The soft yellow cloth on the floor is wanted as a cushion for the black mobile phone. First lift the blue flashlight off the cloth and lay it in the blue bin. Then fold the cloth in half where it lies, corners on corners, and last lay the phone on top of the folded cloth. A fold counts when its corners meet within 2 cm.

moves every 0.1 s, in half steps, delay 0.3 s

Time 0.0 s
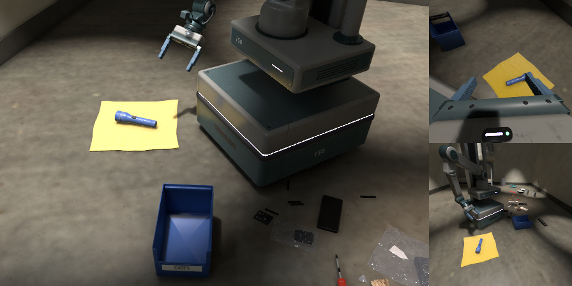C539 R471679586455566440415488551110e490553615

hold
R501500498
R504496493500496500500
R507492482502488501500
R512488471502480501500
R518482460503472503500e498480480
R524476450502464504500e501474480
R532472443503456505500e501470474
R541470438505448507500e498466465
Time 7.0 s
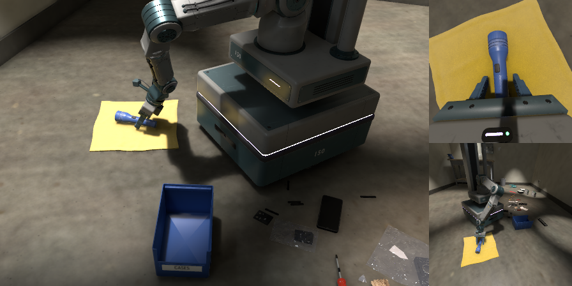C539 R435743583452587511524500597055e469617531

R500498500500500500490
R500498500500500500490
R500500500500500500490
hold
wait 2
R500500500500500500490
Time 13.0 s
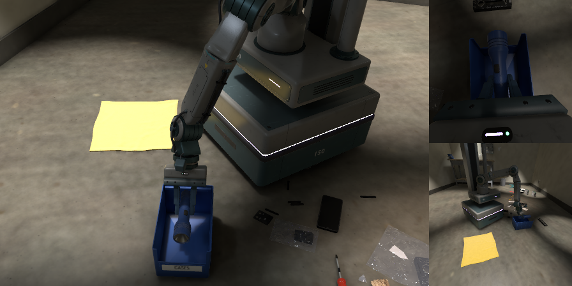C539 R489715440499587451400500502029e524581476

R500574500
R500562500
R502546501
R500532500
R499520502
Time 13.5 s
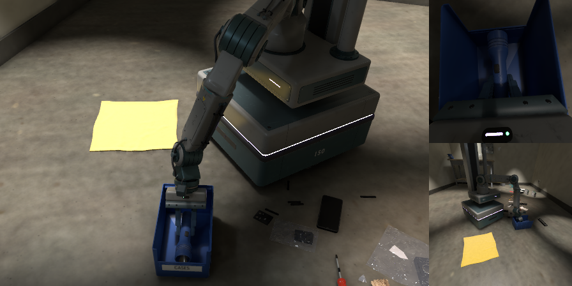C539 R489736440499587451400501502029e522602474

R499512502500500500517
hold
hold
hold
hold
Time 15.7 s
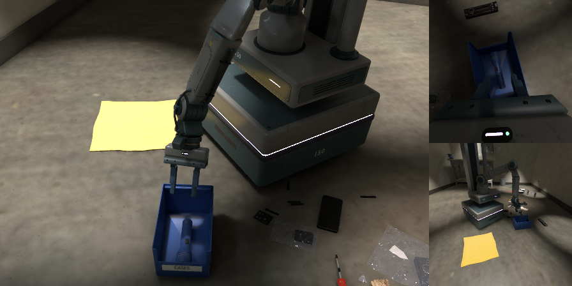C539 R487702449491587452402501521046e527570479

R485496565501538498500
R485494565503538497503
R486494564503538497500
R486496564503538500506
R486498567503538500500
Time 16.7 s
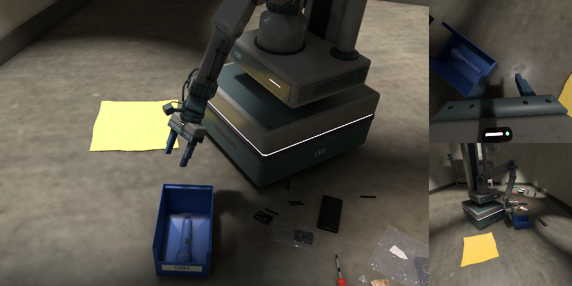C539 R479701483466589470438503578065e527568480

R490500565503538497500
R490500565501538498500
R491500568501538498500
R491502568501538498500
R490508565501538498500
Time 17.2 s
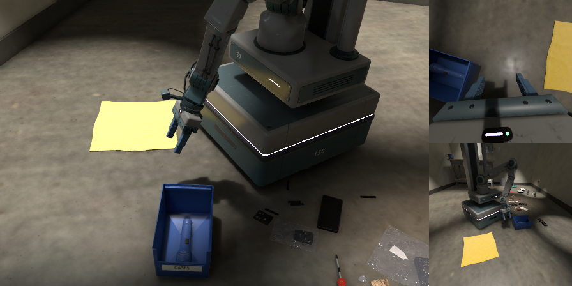C539 R476701500460590484468503595071e522567482

R493516565501538498500
R495524566501538498500
R493530565501536498500
R493534565503536497500
R493536565503538497500e450536523
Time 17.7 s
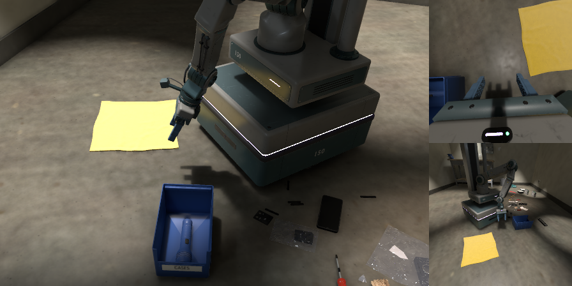C539 R474703518459591499502502600071e515570485

R496540564501538498500
R497542566500538497500
R497544563500538497500
R497546563501536498500
R500544557501532498500
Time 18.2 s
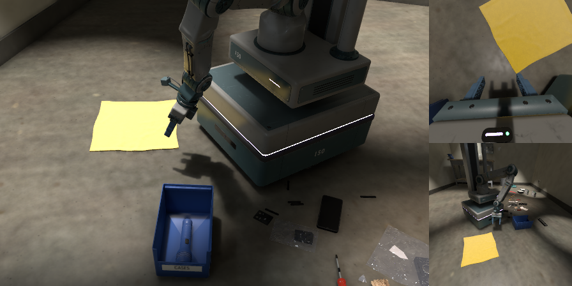C539 R472713535463592513536501593071e503579489

R500536547501528498500
R499526533500520500500
R499516520500512500500
R499508510498506499500
hold
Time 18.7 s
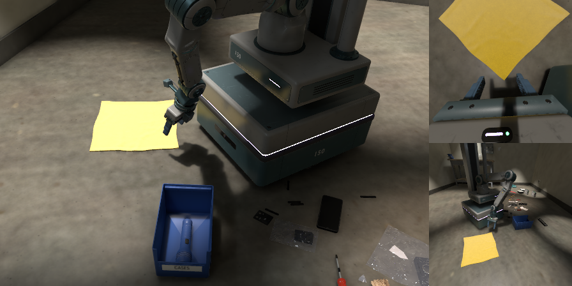C539 R471724549470592524561500579071e491590496

hold
hold
R499510502500498500497
R496522505500496500485
R492540506500494500500
R489552507500494500490
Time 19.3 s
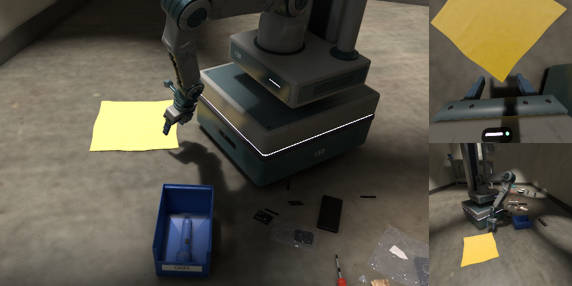C539 R471725551471593524565500576071e488592499

R490562509500492500500e488564508
R490564509500492500497e490566512
R491554508e494556511
R493538505502498501500e496538507
R497522503e502526501
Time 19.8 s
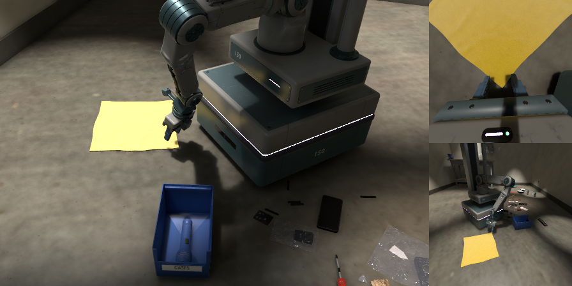C539 R469736553470593523560500580046e486604500

R499512502
hold
hold
R499506502
hold
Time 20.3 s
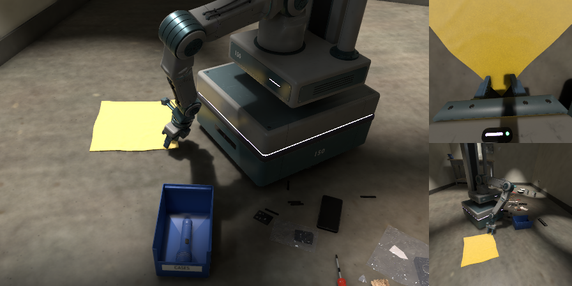C539 R468745554469592523559500581043e485613501

R499506502500500500492
hold
R497508503501500498492
hold
R500508503501500498492
R496508505
R495508506500500500491
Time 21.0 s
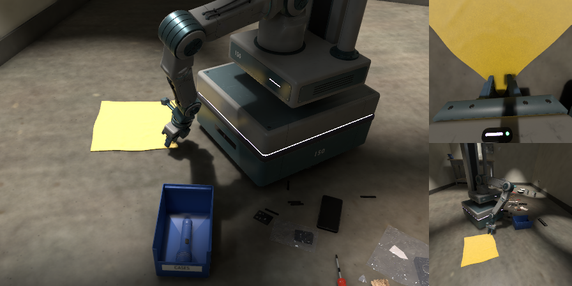C539 R467745554469592522558500581028e485613502

R494508508
R494508508500500500495
R492508509
R491506511
R491508511
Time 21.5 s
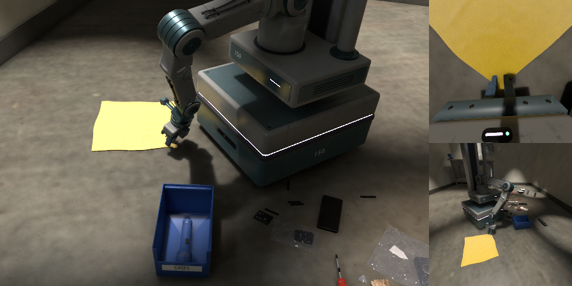C539 R467745554469593521558501581013e484612503

R494508508503500500500
R495508506
R495508506
hold
hold
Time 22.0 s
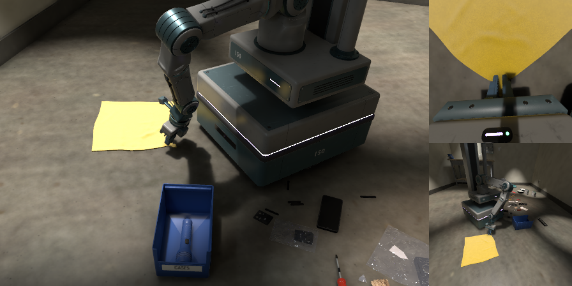C539 R466745555470593522558500581008e483612504

R496508505
R496506505
R492502504502496501500
R487494503500490500500
R482482500501482498495
R476468498501476498500
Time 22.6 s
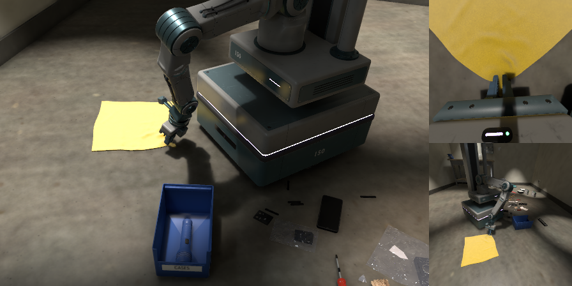C539 R465745556470593522558500581008e483612504

R470460496500468497500
R469462497501466496500
R480476499500478497500
R493492499
R500500500500500500500
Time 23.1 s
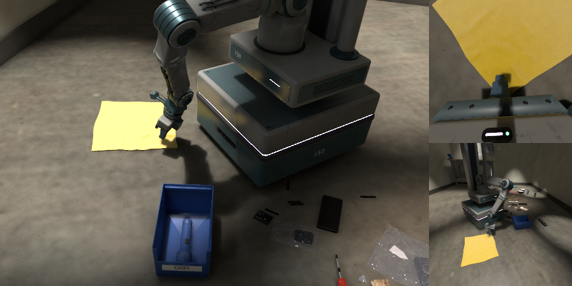C539 R459738555467593516540499592000e482607506

hold
R500500500
hold
R503492500
R507482498500504500518
R514468496500508500500
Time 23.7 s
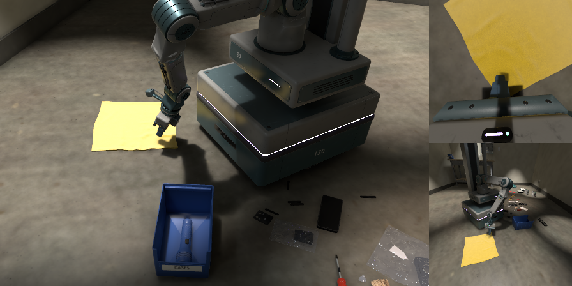C539 R458736555467593514534498594000e481604507

R521458494499512502531
R530454492500518503500
R540462489500524503525
R541478488500524503500
R537492489500522503500
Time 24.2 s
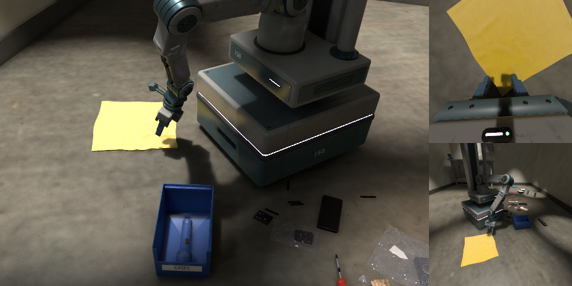C539 R461729554467593516540499592048e482598505

R529502493499518502500
R521504494500512500500
R511504499500506500500
R504502498
hold
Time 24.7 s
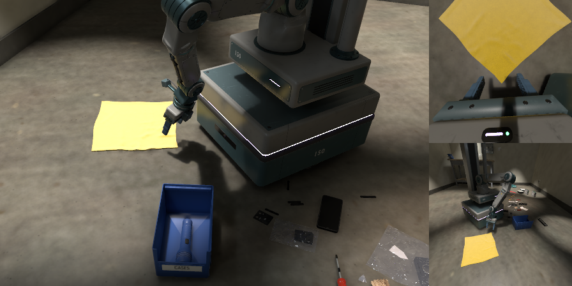C539 R470725552469593521557500582072e488593499

hold
R497510503500502500495
R495522503500502500484
R492540506500502500500
R488554508500502500490
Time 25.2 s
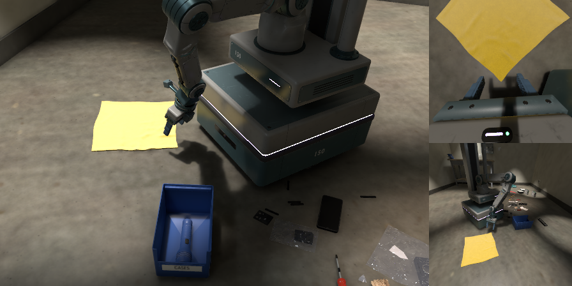C539 R471726551469593522558500581071e489594498

R488564511500502500500
R488564508500502500497e487560515
R491554505500502500500
R493538505
R496522502
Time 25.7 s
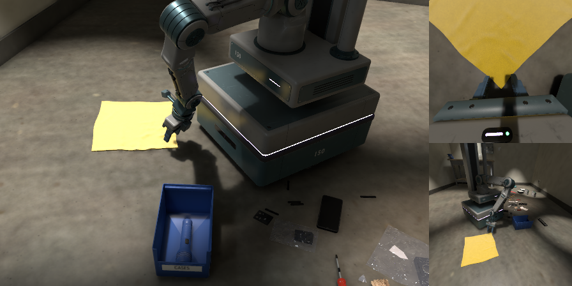C539 R469739554470593523560500580043e487605499

R499512502
R499508502
hold
hold
R496508502500500500491
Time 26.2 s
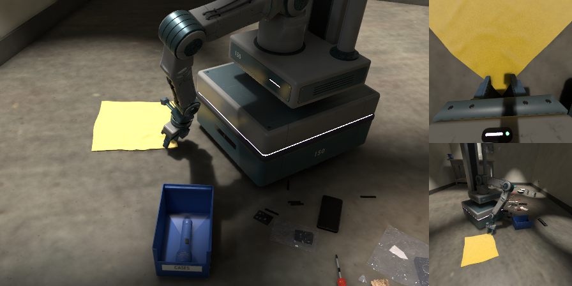C539 R467745554470593523560500580043e485613501

R496508502500500500490
R497508503502500501490
R500508503
R500508503501500498497
hold
hold
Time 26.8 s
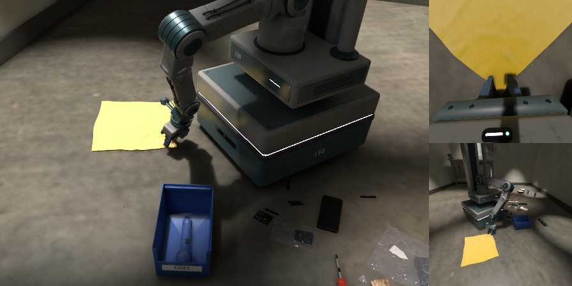C539 R467745554469592523560501580030e485613502

R500508503500500500492
R497508503
R495508506500500500490
R494508508
R494508508503502500496
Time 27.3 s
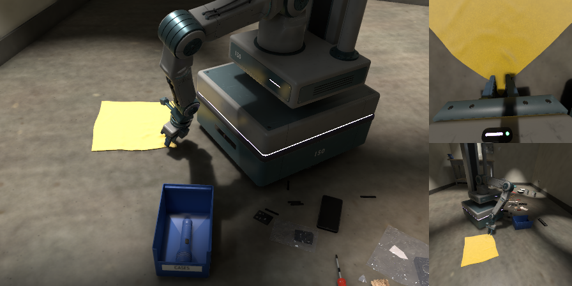C539 R467745554470593522560500580021e485613502

R494508508
R491508508502500501500
R491508508
R492508506500500500495
R494508508
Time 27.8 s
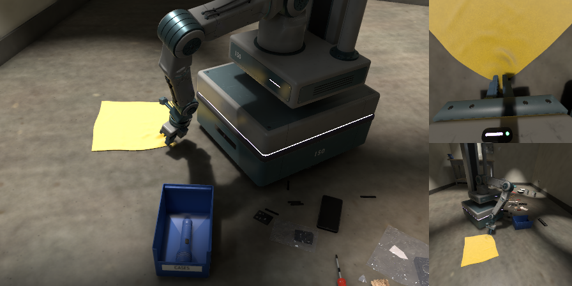C539 R466745555470593523561500579008e485612502

R495508506
hold
hold
hold
hold
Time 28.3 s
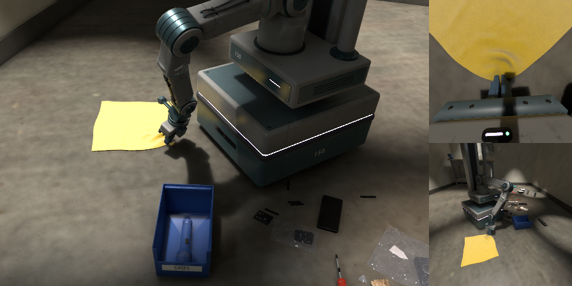C539 R465745556471593523561500580004e483612504

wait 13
R492502504502496501500
R487494503502490501500
R482482500501482498500
R476468498500474497500
R470460496500468497500
R467460496501462496500
R464464496501460496500
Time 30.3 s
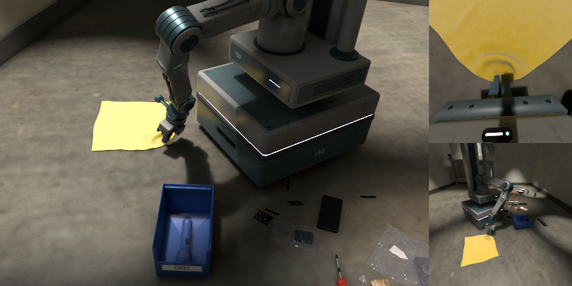C539 R462743556469593521553499585004e483611504

R466472497501460496500e483470527
R465478495500460497500e483474527
R465484495498462496500e485484524
R465490495499462494500e486488523
R467494496501460496500e486490523
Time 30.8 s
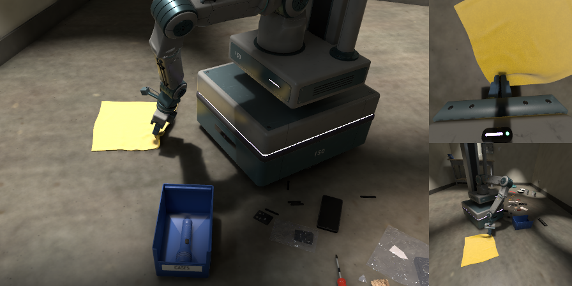C539 R453734555467594510521497598003e480602508

R467496496500460497500
R465498495500460497500
R467500496501462496500
R468500494501462496500
R467502496498460496500
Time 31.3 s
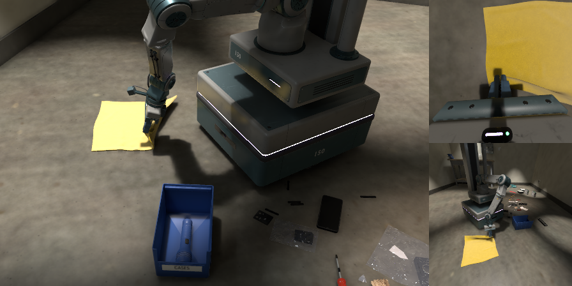C539 R444731554469595499486496599003e476598514

R467504496498460496500
R469506497501462496500
R469506497501462496500
R469508497501460496500
R469510497500460497500
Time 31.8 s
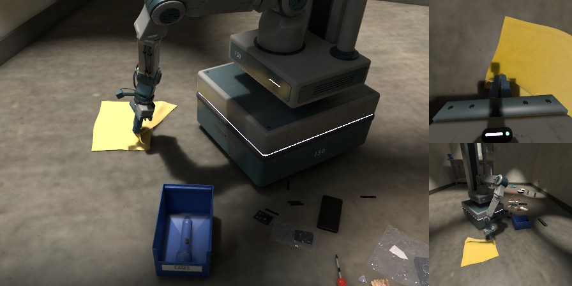C539 R436732553475596489452497588003e473599521

R467512496500460497500
R467512496500462497500
R466514497501466496500
R463514498500470497500
R463514498500478497500
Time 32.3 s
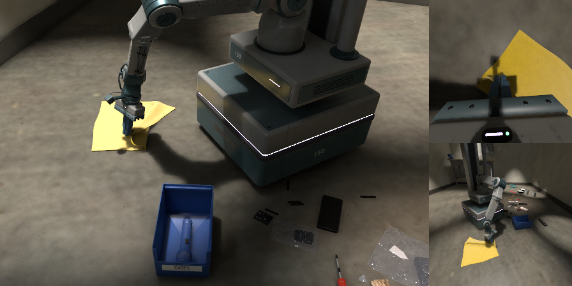C539 R427734552483597483424498565003e470603526

R464512499500486500500
R470508498
R480506499
R490502499
R496500499500500500500
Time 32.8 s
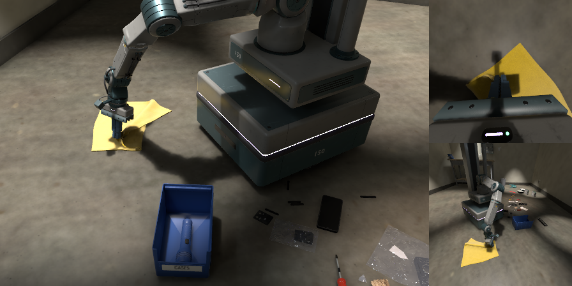C539 R418738551489597480412500548003e469612530

hold
R500500500
hold
R494500501
R490500499
R480500499
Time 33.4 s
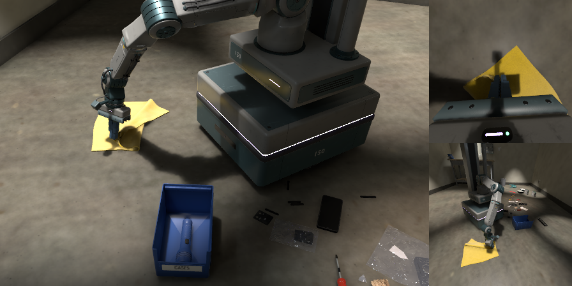C539 R416738551489597480412500548003e469614531

R474500497
R470500496
R469500497
R476500498
R486500498
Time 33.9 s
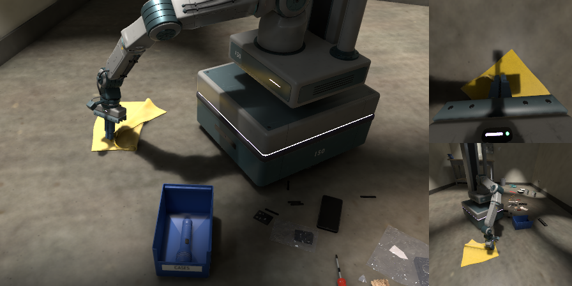C539 R412738551489597480412500548003e469616532

R493500499
hold
hold
hold
R498498499500500500510
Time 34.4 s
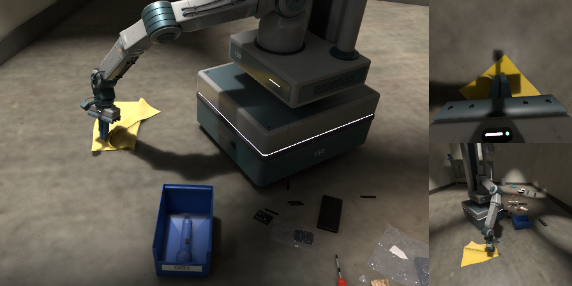C539 R407738550489597480412500548003e469619533

R498498499500500500507
hold
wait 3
R500498500500500500526
hold
R500488500500500500540
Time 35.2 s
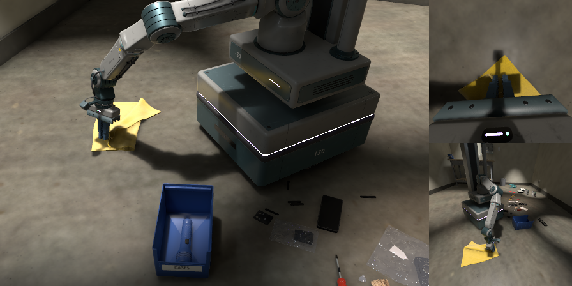C539 R407738550489597480412500548009e469619533

R500476500500500500526
R502458501500500500511
R506446505500502500500
R511440512499506502500
R522446524497514503500
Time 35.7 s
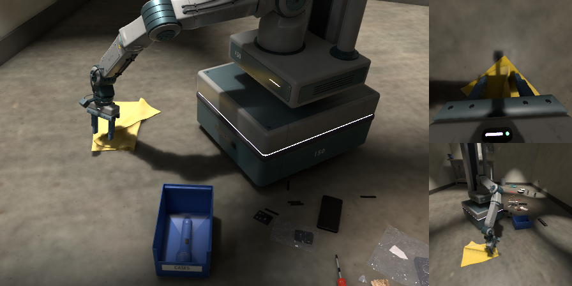C539 R407735550489597480412500548072e469616533

R533462538497520503500
R544482550496528505500
R552498556493532505500
R555504562494534508500
R557506563494534508500e492484535
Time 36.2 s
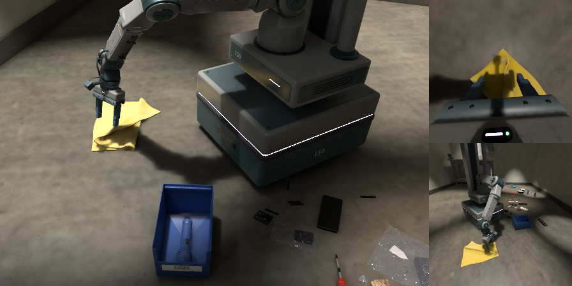C539 R413722557484597480418499558072e468601531

R558506564495536506500e493492530
R557504563495536506500e493498530
R556504565495536509500
R556504565495534509500
R557504566496534507500
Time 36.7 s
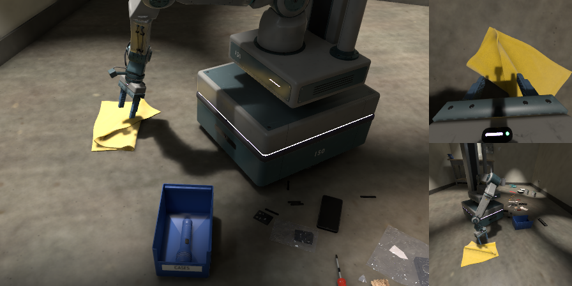C539 R427723573472594481441498580072e466595539

R557506566496534507500
R558508564495536509500
R554508560495534509500
R546506554496528507500
R535506542499522504500
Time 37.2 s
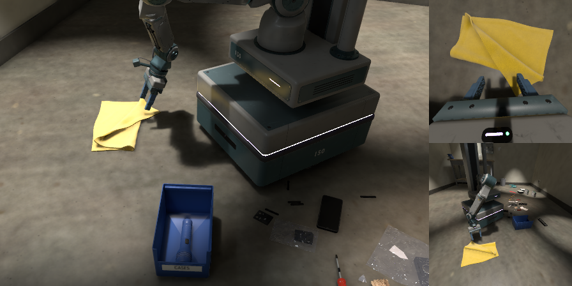C539 R442724590460591488469498595072e465597548

R524504528500514503500
R514502514499508502500
hold
hold
hold
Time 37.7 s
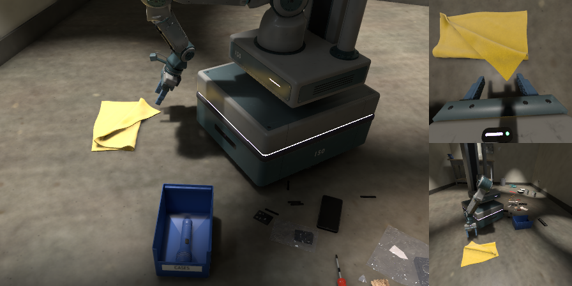C539 R452726601453588495489499599072e463601556

hold
R494510501500500500496
R489522504500500500484
R481540507500502500500
R474552509500502500490
R471562510500502500500
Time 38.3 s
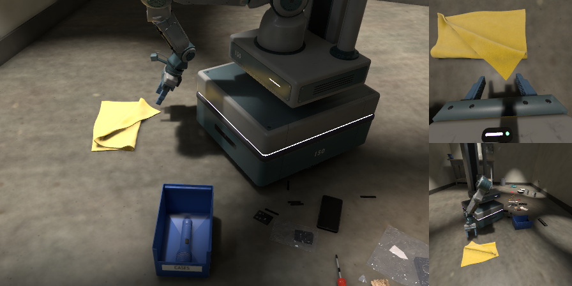C539 R452727602453588495490500599056e463602557

R471562510500502500497
R476552506
R486538504e503528515
R493522502e502518510
R497514500e502512504
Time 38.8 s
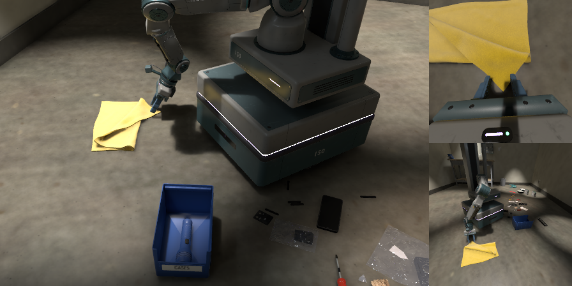C539 R445742604453588496491500600043e464614561

hold
hold
hold
R496510499500500500492
R496508499500500500490
R497508497500500500492
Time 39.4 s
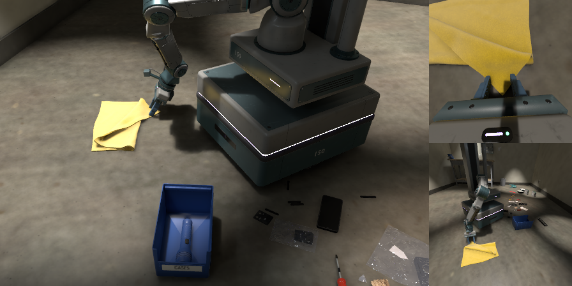C539 R444745604453588496492500600043e464618562

hold
R500510497
R500510497500500500492
R497508495
R495508491500500500490
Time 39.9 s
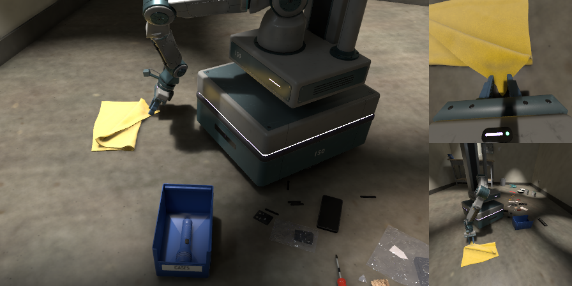C539 R443745605453588497492500600028e464618562

R493508489
R493510489497498500496
R490508487497498500500
R490508487
R490510487
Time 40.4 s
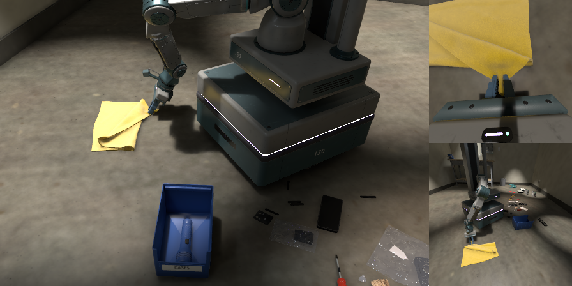C539 R443745604453588497492499600012e464618561

R492510488
hold
R493508489
hold
R496508492499500502495
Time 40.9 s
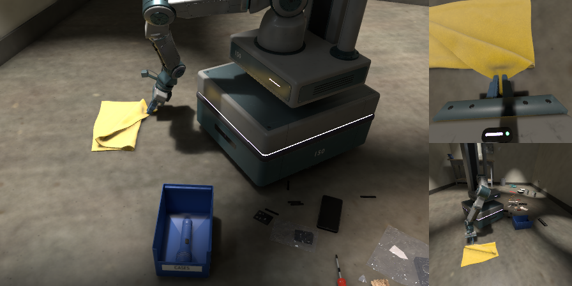C539 R441745603453588497492499600007e464617561

hold
hold
R498508493498498499500
hold
hold
